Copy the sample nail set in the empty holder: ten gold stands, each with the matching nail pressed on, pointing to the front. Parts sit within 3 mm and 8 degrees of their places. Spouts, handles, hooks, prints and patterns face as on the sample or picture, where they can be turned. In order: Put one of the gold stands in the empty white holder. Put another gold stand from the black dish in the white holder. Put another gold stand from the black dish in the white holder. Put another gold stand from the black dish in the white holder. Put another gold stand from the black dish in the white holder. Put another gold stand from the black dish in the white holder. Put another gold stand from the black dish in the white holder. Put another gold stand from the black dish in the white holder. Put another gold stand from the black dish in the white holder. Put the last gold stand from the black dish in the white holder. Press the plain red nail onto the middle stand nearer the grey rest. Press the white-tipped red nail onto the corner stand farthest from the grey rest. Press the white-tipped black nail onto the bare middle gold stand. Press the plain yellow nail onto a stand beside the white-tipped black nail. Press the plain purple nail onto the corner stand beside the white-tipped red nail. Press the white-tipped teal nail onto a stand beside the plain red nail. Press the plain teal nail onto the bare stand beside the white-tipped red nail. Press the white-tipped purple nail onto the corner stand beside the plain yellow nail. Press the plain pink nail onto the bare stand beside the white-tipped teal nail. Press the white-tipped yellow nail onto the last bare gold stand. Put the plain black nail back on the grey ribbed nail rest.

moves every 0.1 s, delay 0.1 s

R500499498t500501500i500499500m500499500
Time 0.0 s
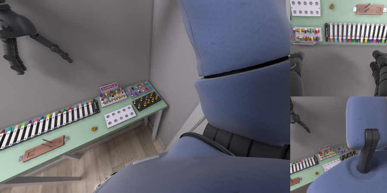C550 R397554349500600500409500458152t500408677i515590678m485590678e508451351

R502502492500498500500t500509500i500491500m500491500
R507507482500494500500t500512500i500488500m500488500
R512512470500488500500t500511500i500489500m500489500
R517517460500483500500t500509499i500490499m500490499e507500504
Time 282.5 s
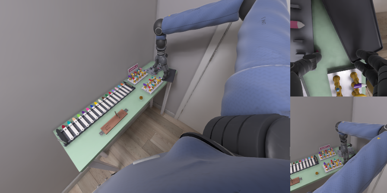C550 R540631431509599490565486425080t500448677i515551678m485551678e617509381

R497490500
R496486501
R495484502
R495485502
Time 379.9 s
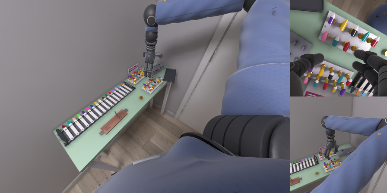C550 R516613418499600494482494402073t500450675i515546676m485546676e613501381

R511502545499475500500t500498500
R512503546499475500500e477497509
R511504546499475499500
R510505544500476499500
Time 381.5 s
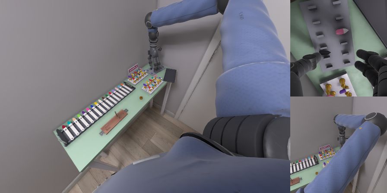C550 R525627453505599490544489411080t500448677i515551678m485551678e595505389

R499507498
R500504498
Re497501501
hold
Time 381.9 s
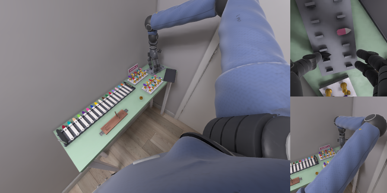C550 R525631454505599490544489411080t500448677i515551678m485551678e595506389

hold
hold
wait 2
R499499499
hold
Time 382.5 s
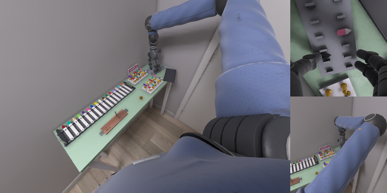C550 R525631454505599490544489411080t500448677i515551678m485551678e595506389

R499500498
hold
R500499499
R500498499
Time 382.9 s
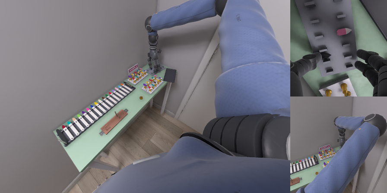C550 R525631454505599491544489411080t500448677i515551678m485551678e595506389

hold
hold
hold
hold
hold
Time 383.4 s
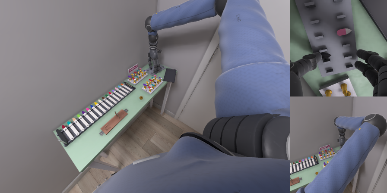C550 R525631454505599490544489411080t500448677i515551678m485551678e595506389

R501498496501499500500
R503498493501497500500
R506498493500494500500
R508498494500490500500
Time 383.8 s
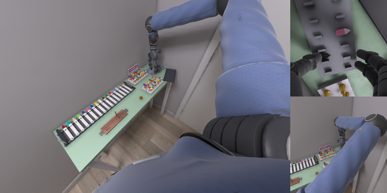C550 R526631452505600491547490412080t500448677i515551678m485551678e597505389

R508498494500489500500
R509498494500489500500
R509499494500490500500
R509499493500491500500
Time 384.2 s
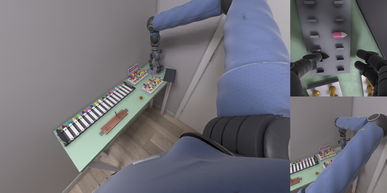C550 R530631450506600492561490421080t500448677i515551678m485551678e600504387

R510498491
R509498489
R508498488
R508498489
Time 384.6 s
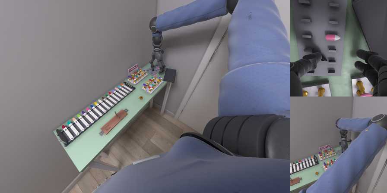C550 R534631447506600493566490425080t500448677i515551678m485551678e606504385

hold
R501499497
hold
hold
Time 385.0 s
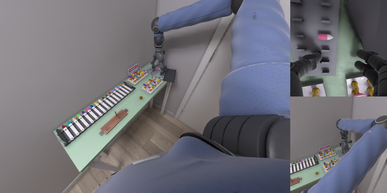C550 R536631445507600493566490425080t500448677i515551678m485551678e607504384

hold
hold
R500498501500496499500
R501498503499491499500t500499500e489496503
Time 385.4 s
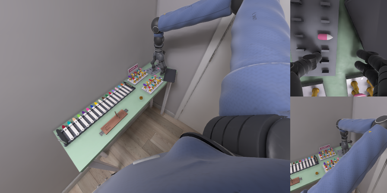C550 R536631445507600493566490426080t500448677i515551678m485551678e607504384

R501498504499487499500
R502497506500485499500t500499500
R502497507499484499500
R502497507499483498500
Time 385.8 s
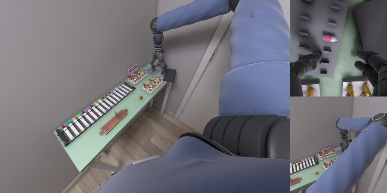C550 R537631447509599493580488441081t500448677i515551678m485551678e603501385

R502497507500482498500e489503505
R501497507500482498500e495509505
R501498507500482499500
R501499508500482499500
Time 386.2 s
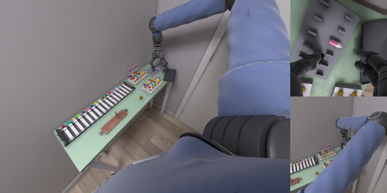C550 R538630452514599495594486469081t500448677i515551678m485551678e600502386

R500498508500482498500
R499497506500483498500
R499498503501490499500
R500498500501497500500
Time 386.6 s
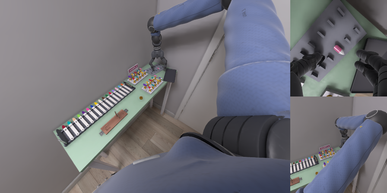C550 R538630455516599498598484490081t500448677i515551678m485551678e597500387

hold
hold
R501499502500500500500
R503499504500498501500
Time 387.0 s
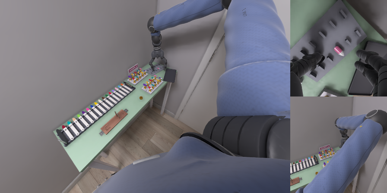C550 R538630455516599499598484491081t500448677i515551678m485551678e597500387

R504499502500497501500
R504498499500496500500e506509501
R503498498500496500500e507512502
R502499498500496500500e506509501
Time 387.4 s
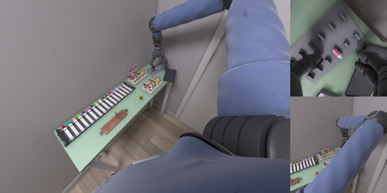C550 R540630456515599500599485497081t500448677i515551678m485551678e600502387

R502498498501495500500e503506501
R501498498500495500500
R500497499500494500500t500501500
R498495502500491499500
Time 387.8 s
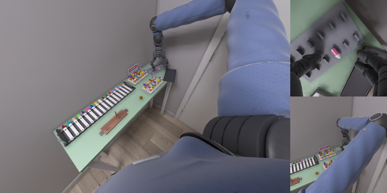C550 R541630456515599501599485503081t500448677i515551678m485551678e601503386

R496492504500487498500
R493491504501484498500
R490492501501482499500
R488495499500482500500
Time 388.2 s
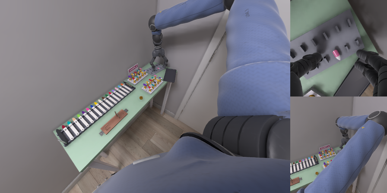C550 R539628458517599505596483524080t500448677i515551678m485551678e599500386

R488497498500482500500e499504502
R488498497501482500500e503510503
R490499498501482500500e504509502
R492500499500483500500
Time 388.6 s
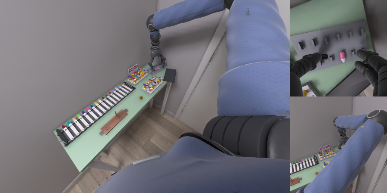C550 R533627458515598509585482549080t500448677i515551678m485551678e599501386

R495500499500490500500
hold
R500498499
R500498499500500500500
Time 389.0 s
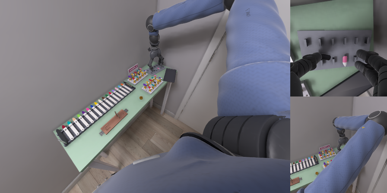C550 R532628458514598511578482560080t500448677i515551678m485551678e599501386

hold
R499498499500498500500
R497500502500488500500
R495501504500480500500
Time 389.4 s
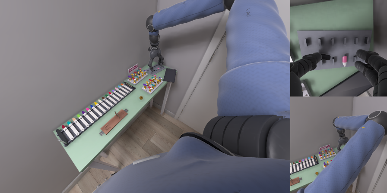C550 R531628459513598512573483566080t500448677i515551678m485551678e599501386

R495502503500482500500
R497502501501490500500
R499501500501496500500
hold
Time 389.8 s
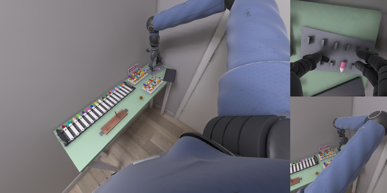C550 R530630460511598514560482578080t500448677i515551678m485551678e600501386

hold
hold
hold
R499499499e500508503
R499500499e503512503
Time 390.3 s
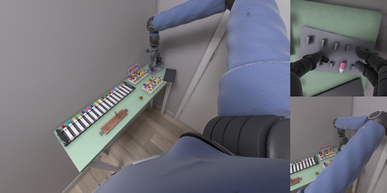C550 R530629460511598514560482578080t500448677i515551678m485551678e600502386

Re504513503
R500499498
Re498501501
hold
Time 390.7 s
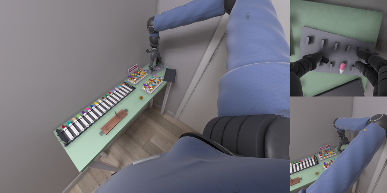C550 R530630460510598514560482578080t500448676i515551678m485551678e601504386

R499498499t500499500
hold
hold
hold
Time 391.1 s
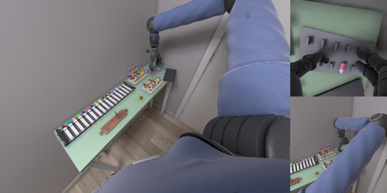C550 R530630460511598514560482578080t500448676i515551678m485551678e601503386

R501498499
R502498501499500500500
R501498503
R499499504
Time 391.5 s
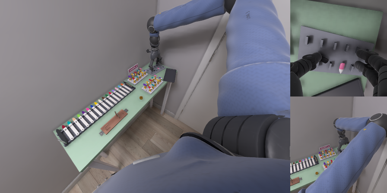C550 R531630461510599513560483578081t500448676i515551678m485551678e601503387

R500498503500502500500
R502498502500506500500
R504498501501511500500
R505499500501514500500
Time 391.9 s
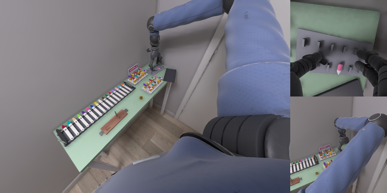C550 R531630463511599513565483574081t500448676i515551678m485551678e600504387

R506499499500517500500
R506498498500518500500
R507498496500518499500
R507498495500518499500
